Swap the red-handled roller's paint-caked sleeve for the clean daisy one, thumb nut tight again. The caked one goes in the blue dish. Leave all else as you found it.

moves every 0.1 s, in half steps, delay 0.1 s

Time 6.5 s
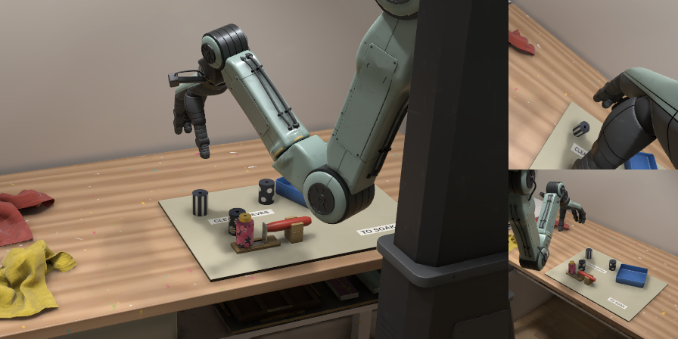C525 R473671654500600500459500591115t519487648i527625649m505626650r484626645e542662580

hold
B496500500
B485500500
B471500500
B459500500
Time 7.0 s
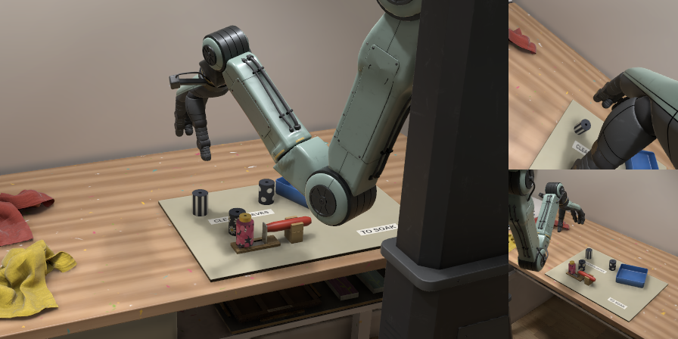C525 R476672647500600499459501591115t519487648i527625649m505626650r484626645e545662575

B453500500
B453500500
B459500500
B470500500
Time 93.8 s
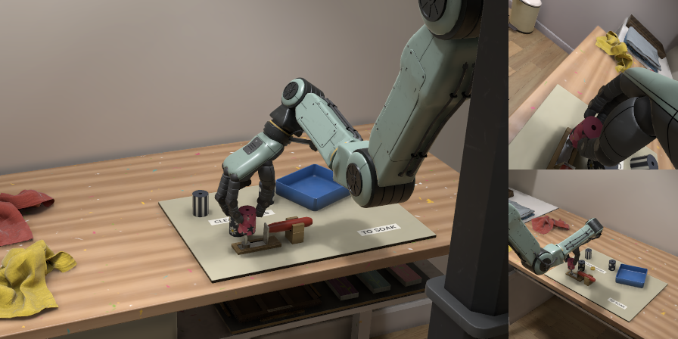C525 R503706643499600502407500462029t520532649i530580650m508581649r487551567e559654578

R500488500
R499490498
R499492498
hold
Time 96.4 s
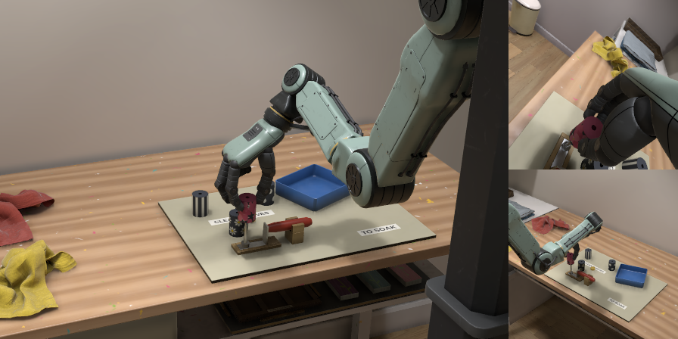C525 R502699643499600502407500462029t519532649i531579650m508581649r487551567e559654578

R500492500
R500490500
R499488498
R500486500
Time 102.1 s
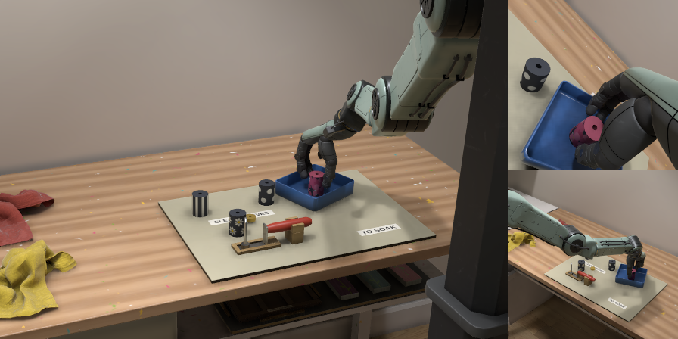C525 R544718711500600500439500579056t520519648i531594650m508595650r487550574e571633609

Rm500503500r500499505
Rr500499503
hold
R500492500r500500501
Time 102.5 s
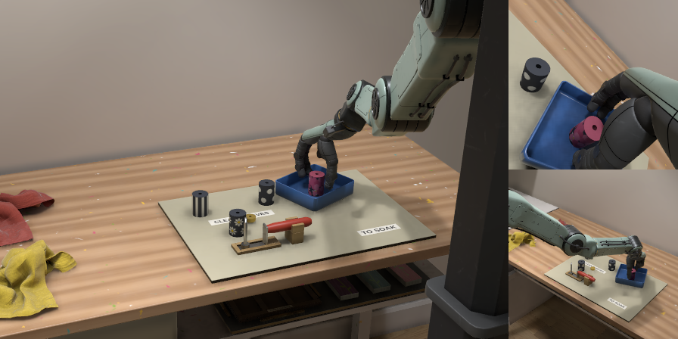C525 R544718711500600500439500579064t520514649i531598650m508598650r487548579e571633609

R500478500
R497462497
R493446492
R480446477
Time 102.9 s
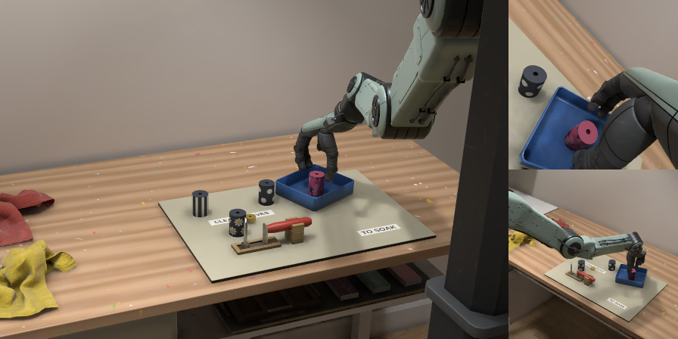C525 R543708710500600501439499579064t520514649i531598650m508598650r487549580e571637605

R463454460
R450466445
R442478436
R434486430
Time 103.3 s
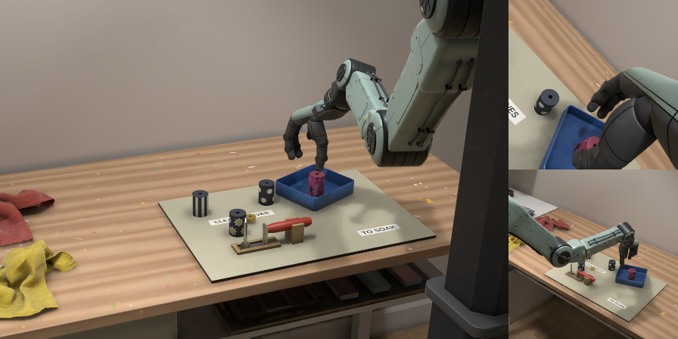C525 R533702700500600501439499579064t520514649i531598650m508598650r487549580e568647593

R430494425
R429498424
R430504425
R432506427498500501500
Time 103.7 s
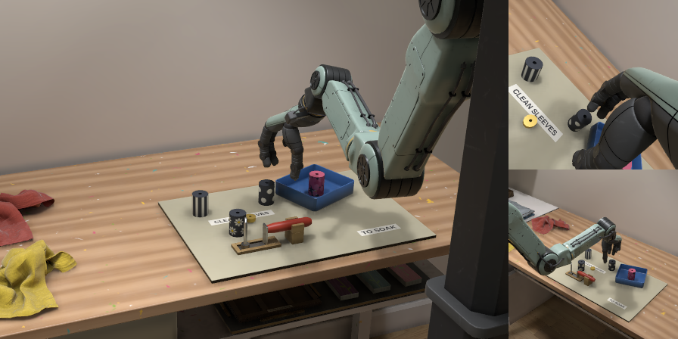C525 R516701681500600501439499579064t520514649i531598650m508598650r487549580e563654580

R432510427
R435514427
R440516433
R448518442
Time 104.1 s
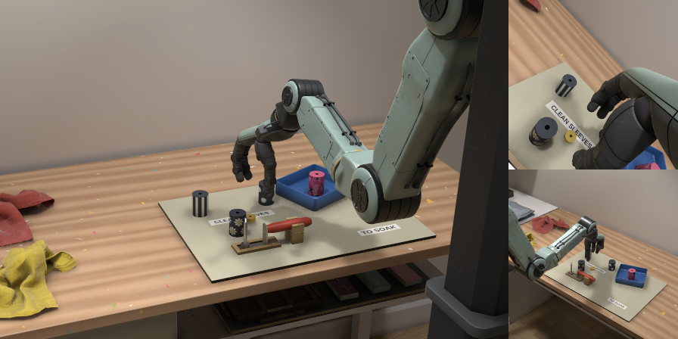C525 R503703668500600501439499579064t520514649i531598650m508598650r487549580e560659569

R462518459
R476516476
R488512489
R497508497
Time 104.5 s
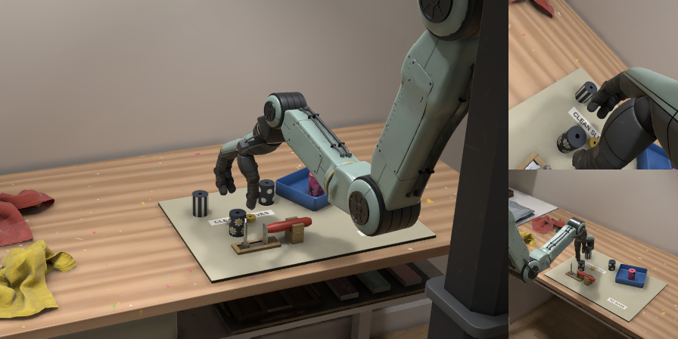C525 R497707661500600500439500579064t520514649i531598650m508598650r487549580e559660565

R500502500
hold
hold
R500500500
R501508502t500504500i500496500m500496500
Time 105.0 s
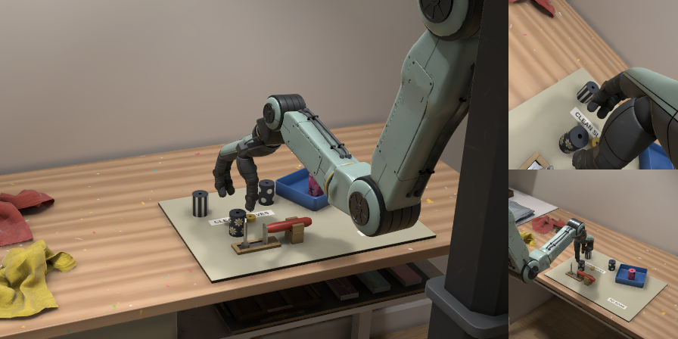C525 R497707661500600500439499579064t520514649i531597650m508598650r487549580e559660565

R501516502t500505500i500495500m500495500
R500524500t500505500i500495500m500495500
R500530500t499504500i500495500m500495500
R500532500t499504500i500495500m500495500
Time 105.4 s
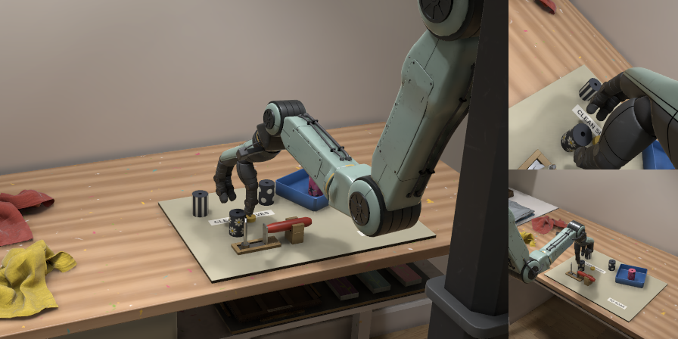C525 R497712662500600500439500579053t520520649i531592650m508592650r487549580e560660564

R500530500t500504500i500495500m500495500
R500524500t500504500i500495500m500495500
R500516500t500505500i500495500m500495500
R500510500t500505500i500495500m500495500
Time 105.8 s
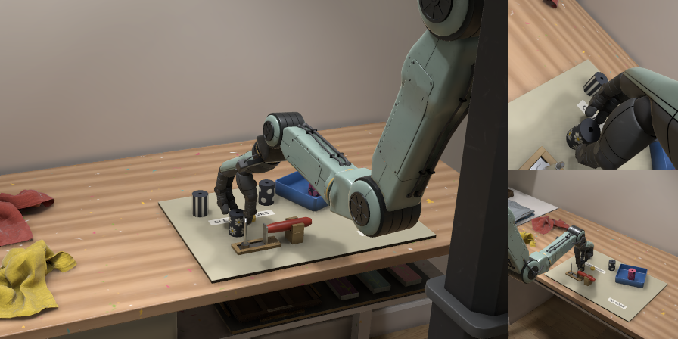C525 R497718662500600500439500579039t519525649i531584650m508584650r487549580e560660564

R500506500t500505500i500495500m500495500
Rt500505500i500495500m500495500
Rt500505500i500495500m500495500
R500500500t500501500i500499500m500499500
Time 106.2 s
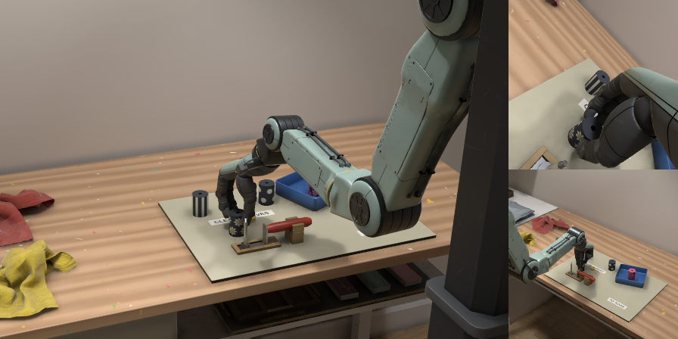C525 R497718662500600500439500579031t519529649i531579650m508579650r487549580e560660564

Rt500508498i499497499m500498499r500500499
R500500500t501516496i499493498m500494498r500500496
R500496500t502522494i499490497m500491496
R500484500r500500496
R500468500i498488497m499489496r500500497
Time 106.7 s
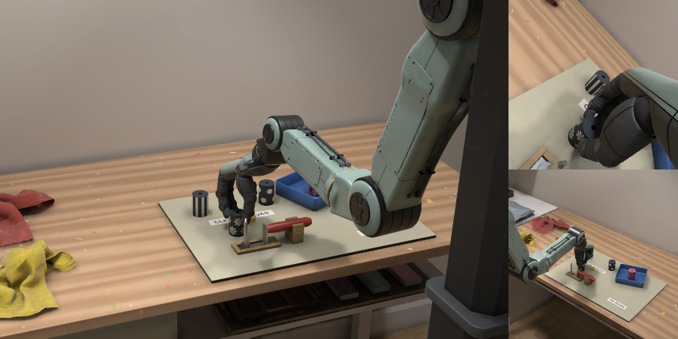C525 R497718662500600500439500579028t519531649i531579650m508579649r487549576e560660564

R500444494m499490497r500500497
R504422486i498489497r500501497
R508412472
R512414458r500501497
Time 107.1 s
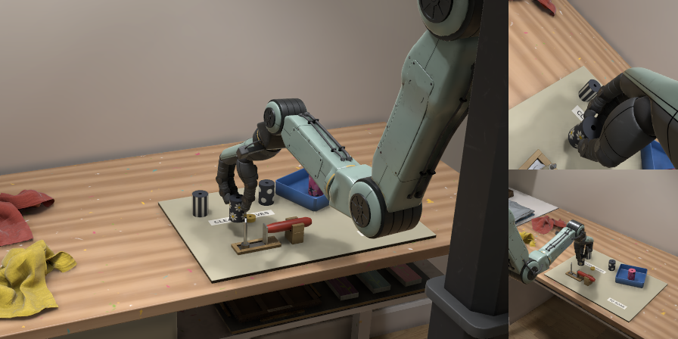C525 R498702659499600501439499579028t519531649i531579650m508578650r487550572e560661562

R515428447
R517442443r500501497
R514464451
R510480465
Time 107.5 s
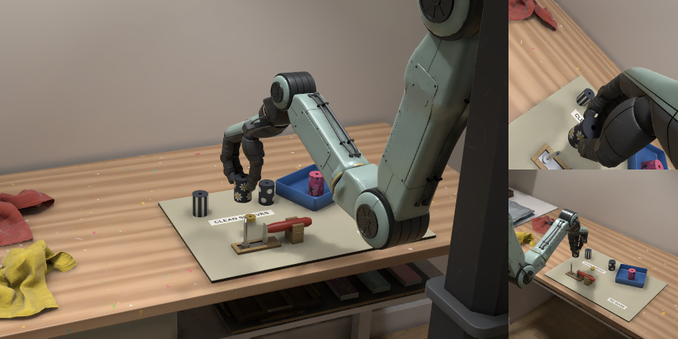C525 R501689648499600501439499579028t519531649i531579650m508578650r487550569e563663556

R504492480
R502498490
Rr500501499
hold
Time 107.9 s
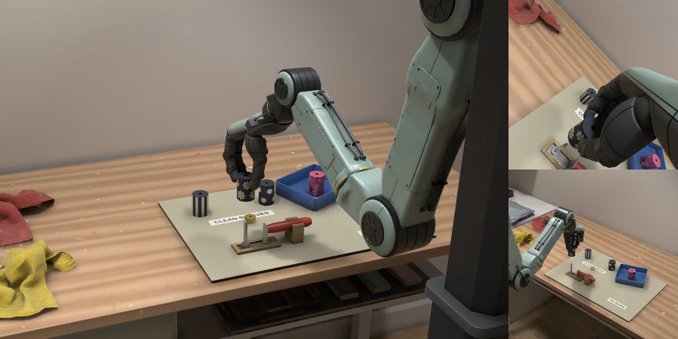C525 R502688644499600501439499579028t519531649i531579650m508578650r487551568e564664554

hold
R500508500
R500518500
R502528499
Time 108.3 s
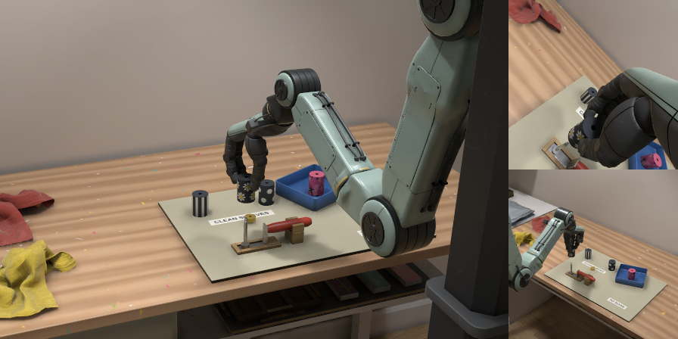C525 R502690644500600500439500579028t519531649i531579650m508578650r487552567e564664554

R502534499
R502534499
R500530500
R500524500
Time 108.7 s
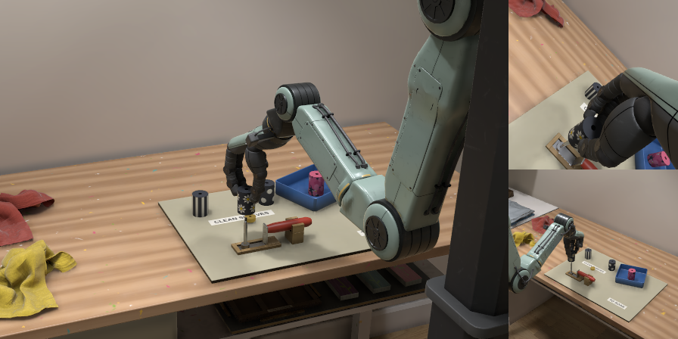C525 R502698644500600500439500579028t519531649i531579650m508578650r487552567e565664552

R500518500
R500514500
R500514500
R500510500
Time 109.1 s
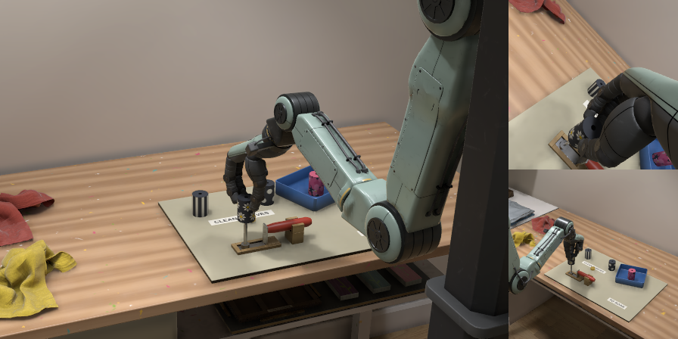C525 R502701644500600500439500579028t519531649i531579650m508578650r487552567e566665551

R500506500
hold
hold
hold
R500512500
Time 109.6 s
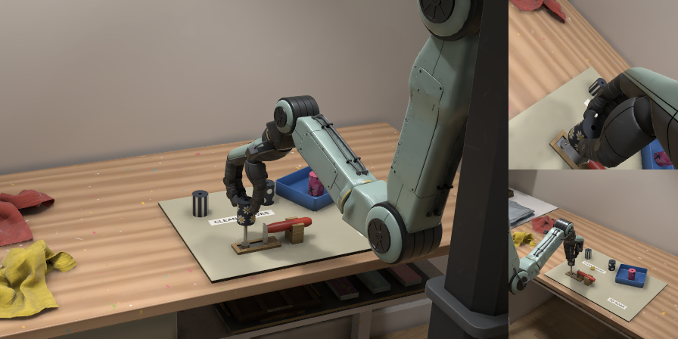C525 R502702644500600500439500579028t519531649i531579650m508578650r487552567e566665550

R500524500
R500530500
R500532500
R500534500
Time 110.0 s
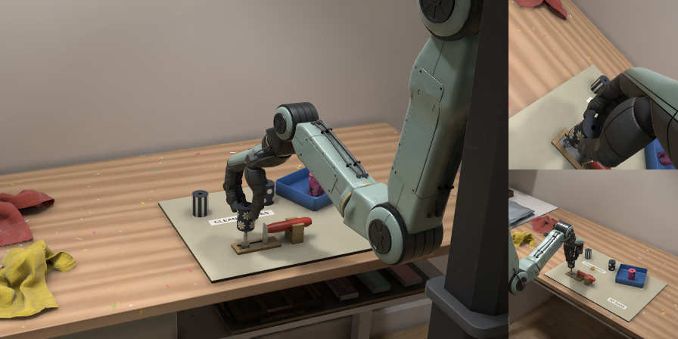C525 R502708644500600500439500579028t519531649i531579650m508578650r487552567e566665550

R500532500
R500530500
R502526499
R502516499
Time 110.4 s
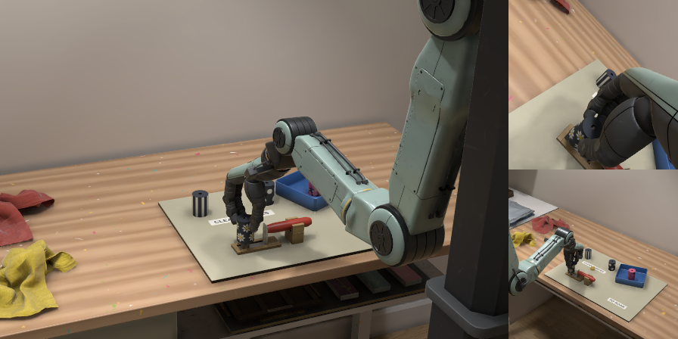C525 R502714644500600500439500579028t519531649i531579650m508578650r487552567e567665549

R500508500
hold
hold
R500502500t501511498i499494499m500495499
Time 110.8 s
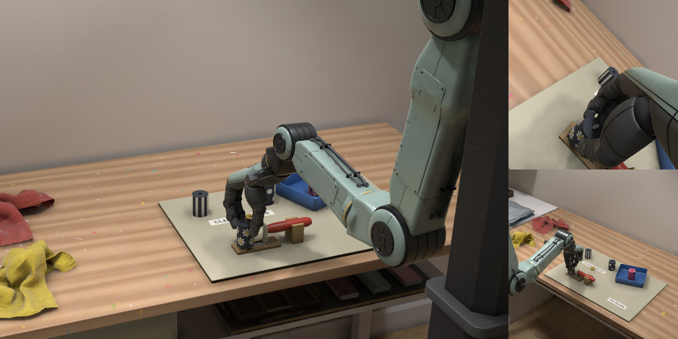C525 R502715644499600500439499579028t519531649i531579650m508578650r487552567e567665549

R500498500t500501500i500500501m500499500
R500486500t500499500i500501500m500501500
R500470500
R500452503t500500499i500501499m500501499
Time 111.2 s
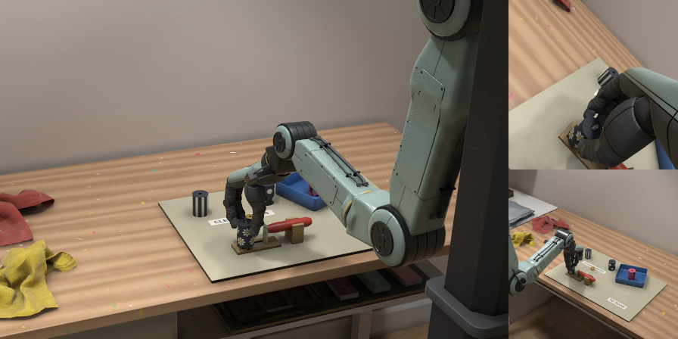C525 R502713644500600500439500579032t519529649i531580650m508580650r487552567e567665549

R501442507500496500500t500500499
R502446524499486498500t500496500i500505500m500505500r500500501
R504460544499476498500t500491500i500509500m500509500r500498506
R503476558500470500500i500509500m500510500r500497508
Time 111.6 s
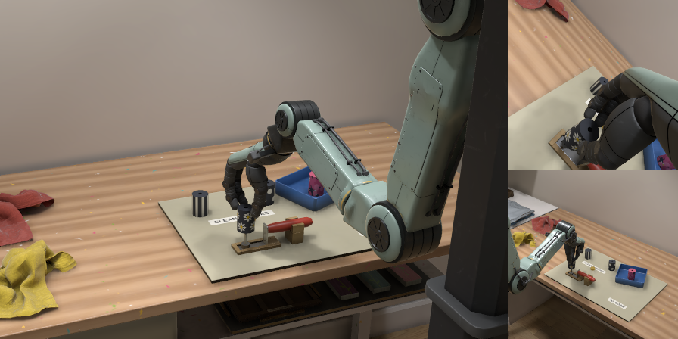C525 R502701650500600500431500572041t519525648i531586650m508585650r487551569e564663556

R504492563500468500500t500496500r500497508
R505504564500468500500r500499506
R504512563500468500500r500500504
R504522560500468500500
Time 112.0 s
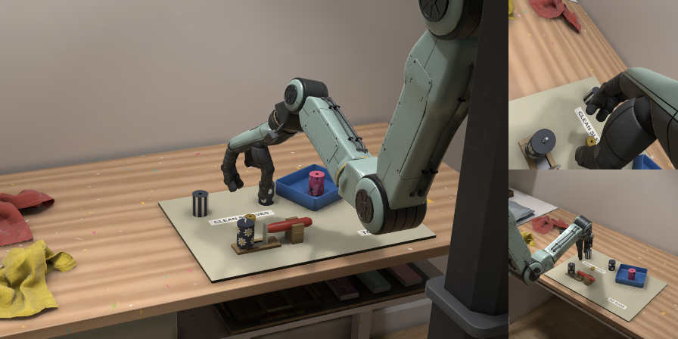C525 R503701662500600500417500556051t519521648i531591650m508591649r487548578e561658572

R506530556500468500500
R504538547501468502500r500500501
R503542537501468502500
R502540524500468500500
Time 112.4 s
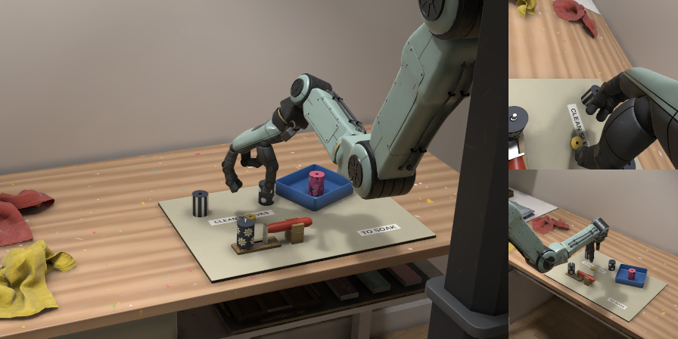C525 R504709673500600500406500533051t519521648i531591650m508592649r487548579e560649587

R500530513500470500500
R500520503501476502500
R500510500501482502500
hold
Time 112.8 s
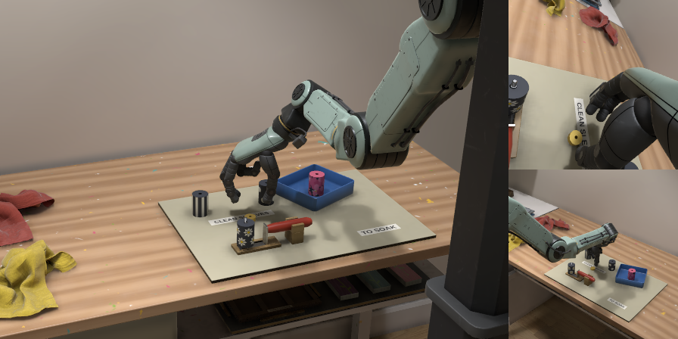C525 R504715676499600500401499512051t519521648i531591650m508592649r487548580e558643596

R502500499500498500500
R502500499
hold
Rt501501500i500499500m500499500
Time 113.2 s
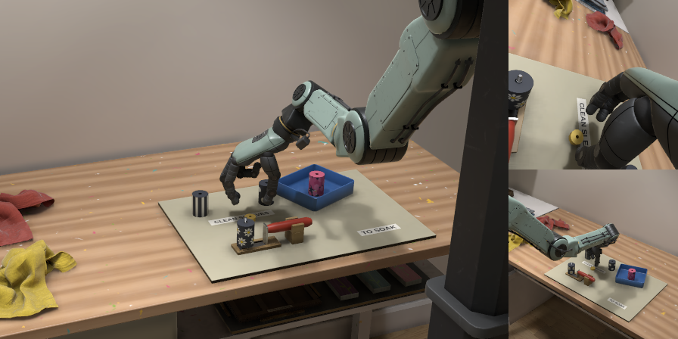C525 R504715676499600500401499511051t519521648i531591650m508592649r487548580e558643596

R498506501t501505500i500495500m500496500
R498514501
R497524500t500504500i500495500m500496500
R499530498t500504500i500495500m500496500
R500532500i500495500m500496500
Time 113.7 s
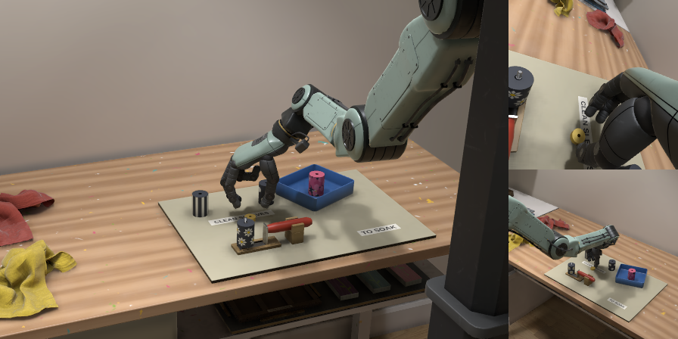C525 R504719676499600500401499511041t520525649i531585650m508587649r487548580e558641598

R500530500t500503500i500495500m500496500
R500524500t500504500i500495500m500496500
R500518500i500495500m500496500
R500510500t500504500i500495500m500496500
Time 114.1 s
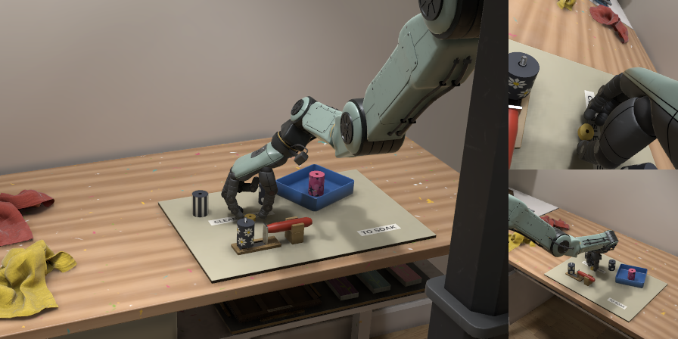C525 R504725676500600500401500511031t520530649i531578650m508582649r487548580e557639600

R500506500t499504500i500495500m500496500
Rt499504500i500495500m500496500
R500502500t500505500i500495500m500496500
Rt500505500m500496500
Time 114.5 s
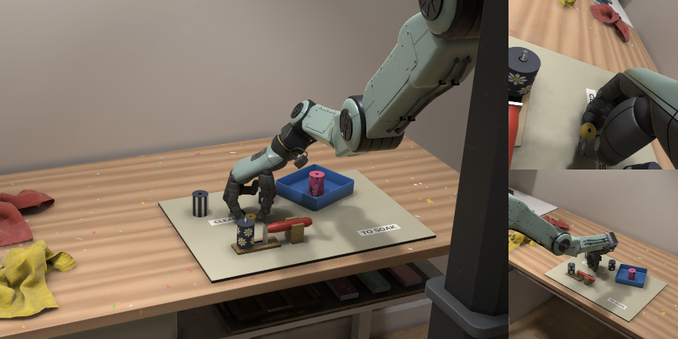C525 R504726676500600500401500511022t520533649i531573650m508576649r487548580e557639600

Rt500500499i499500500m500496501
Rt500500499m500496500
R499500498m500495500
R500486497m500495499
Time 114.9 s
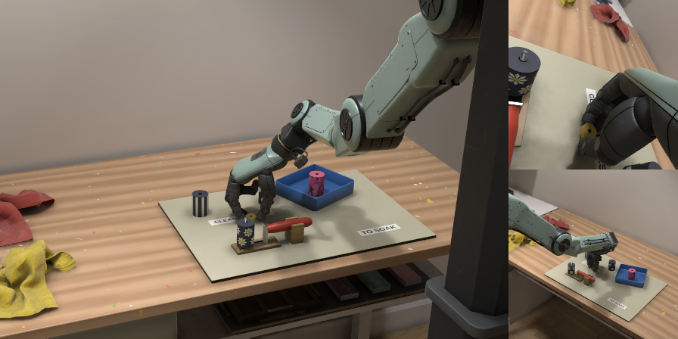C525 R504726676500600500401500511020t520533648i531572650m508571650r487548580e557639600

R500470497500496500500t500502500i500498499m500500499
R499456496500486500500t500508499i500496499m500499499r500500499
R501448492500478500500t501513497i499494498m500497498r500500496
R500446484500470500500t501514497i499493498m500494498
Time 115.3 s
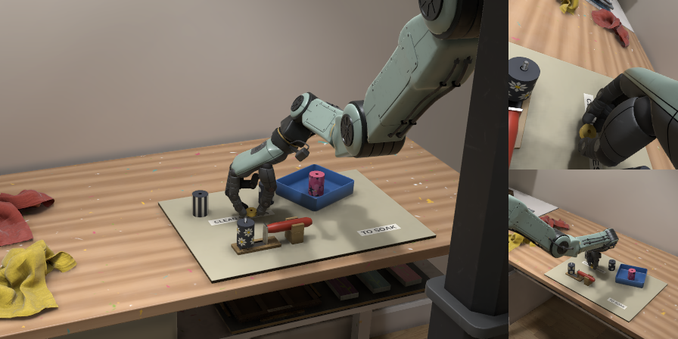C525 R504719675499600500400499504018t519534649i531572650m508571650r487548579e557640599

R499450474500464500500t501512497r500500496
R498454467499464498500t501512497i499492498m500493498r500500497
R497458460499464498500r500500497
R496462456499462498500r500501497
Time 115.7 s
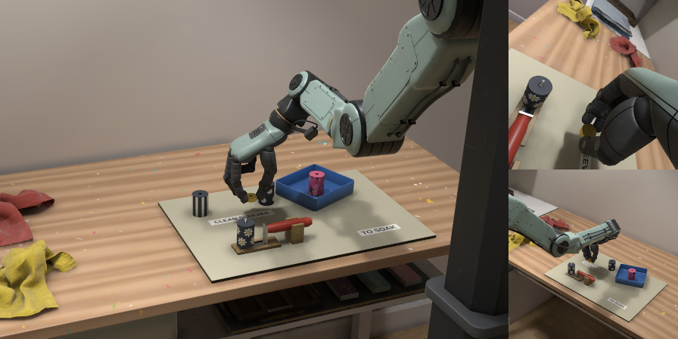C525 R504707668500600501403500475016t520535648i531571650m508570650r487549573e557641598

R496468453497462500500
R497474450497464500500r500501497
R497478447497464500500
R496482443499464498500r500501497
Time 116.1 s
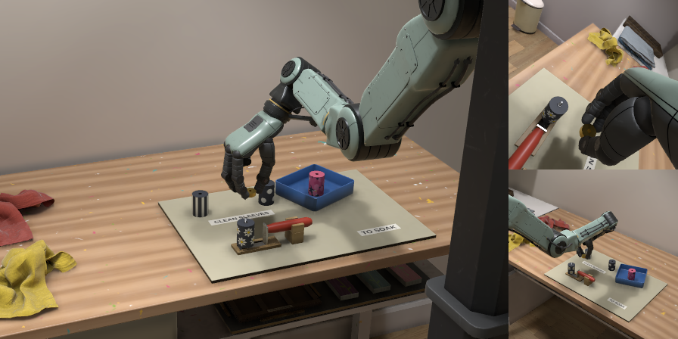C525 R503701658500600501412500452016t520535648i531571650m508570650r487550570e555642595

R494484444500462500500
R497488450497462500500
R497492460497464500500r500501499
R498496476499472498500
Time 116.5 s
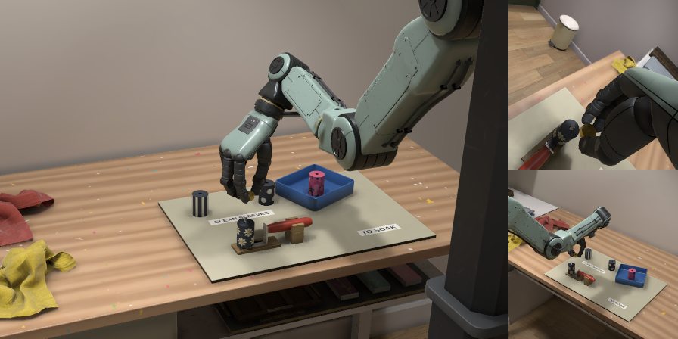C525 R502698647500600501429500430016t520535648i531571650m508570650r487551568e552644592

R498500486499480498500
R499500496497488500500
Rt501509498i499495498m500496498
hold
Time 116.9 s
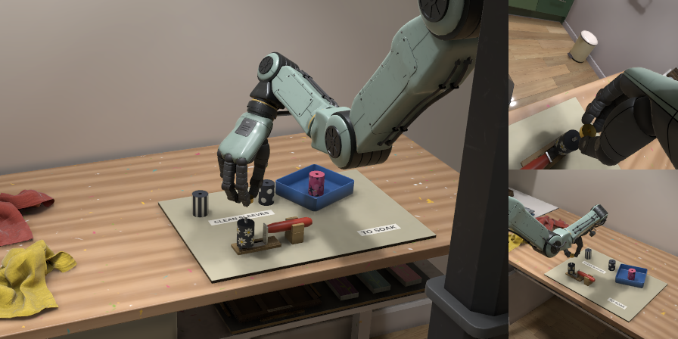C525 R502698645500600500439500421017t520535648i531571650m508570650r487551567e550643593

hold
R499504498500498500500
R497512497500496500500
R497520497500492500500
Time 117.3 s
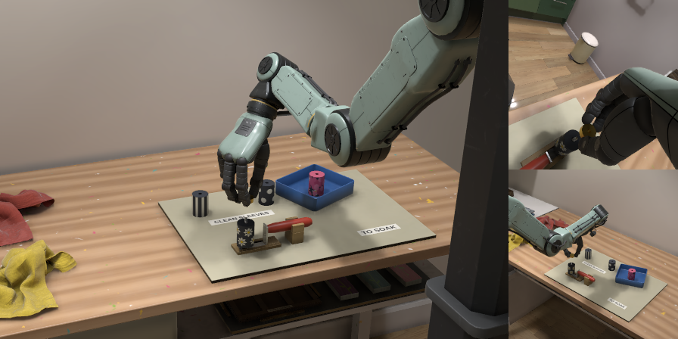C525 R502699644500600499440499420017t520534649i531571650m509570650r487551567e550642594

R496526498501490502500
R497526500501490502500
R499524498502490499500
R500518500502492499500t502510497m499495497
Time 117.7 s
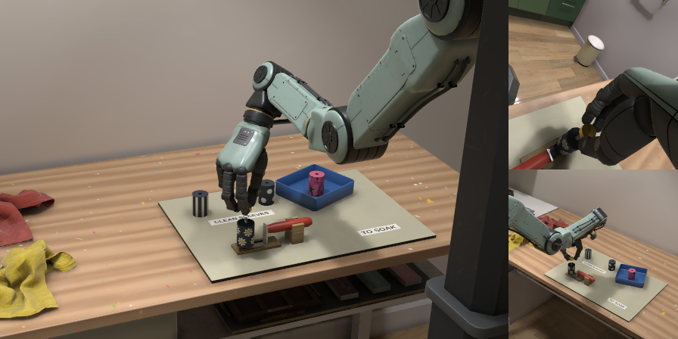C525 R501704644499600500446500416017t520534649i531571650m509570650r487551567e548641595

R500514500500494500500t502509498m499495498
R500510500500496500500m499496498
R500508500500496500500
R500508500500496500500
